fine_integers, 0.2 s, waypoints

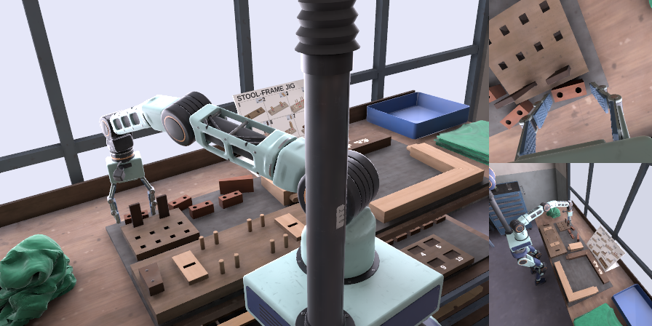R 707 152 45, -1 -1 -100, 27 96 -1, 90. Base. Camera -449 490 731, 76 -49 -43, -56 -82 -7
70656,15191,4460,-4259,-31066,100,9042,0,0,0

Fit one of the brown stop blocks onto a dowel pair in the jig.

70649,15184,4454,-4272,-31145,75,6137,-9,-4,0
